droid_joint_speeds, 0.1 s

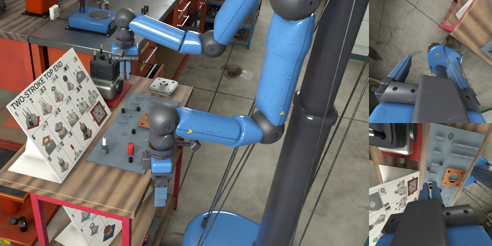R joints 4 16 90 0 -106 78, 531 -248 981, 0 1 -100, -99 -14 0, 10. L joints 26 -7 120 0 -113 -16, 348 347 990, 0 0 -100, 17 -99 0, 94. Torso joints 825. Base. Camera 309 1145 1775, -1 -81 -58, -100 -4 8

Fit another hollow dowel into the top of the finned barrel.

[0.31, 0.47, -0.36, -0.02, -0.12, 0.11, 1.00, 0.00, 0.00, 0.00, 0.00, 0.00, 0.00, 0.00, 0.000, 0.000, 0.000, 0.00]
